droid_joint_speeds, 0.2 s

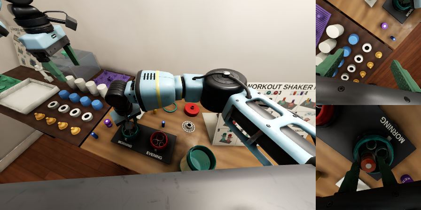R joints 109 -6 -98 80 87 -82 54, 431 112 65, 0 0 -100, -53 85 0, 38. L joints 130 46 -87 85 101 -106 130, 537 299 305, 0 -1 -100, -100 1 0, 95. Torso joints 435. Base. Camera 175 -4 520, 63 -4 -77, -6 -100 0

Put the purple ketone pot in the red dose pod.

[0.17, 0.06, 0.08, 0.12, 0.13, -0.09, 0.04, 0.60, -0.07, 0.07, 0.01, 0.22, -0.01, 0.08, 0.06, 0.18, -0.005, 0.000, 0.000, 0.00]
